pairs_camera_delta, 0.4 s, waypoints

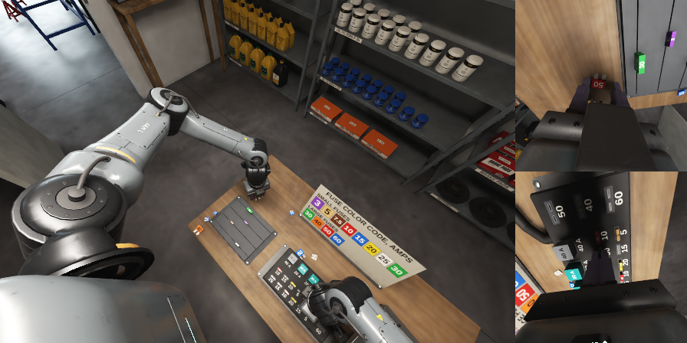R 170 427 700, 0 48 88, -72 61 -33, 4. L -4 100 911, 0 49 87, -93 32 -18, 41. Base. Camera 893, 0 -48 -88

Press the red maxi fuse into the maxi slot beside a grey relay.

R: position x=+1 y=+6 z=+9 grip=-4 | L: position x=+2 y=+11 z=+22 rotation rx=+0.0 ry=+0.2 rz=+0.5 | base forward=+0 left=+0 turn_left=+0.0
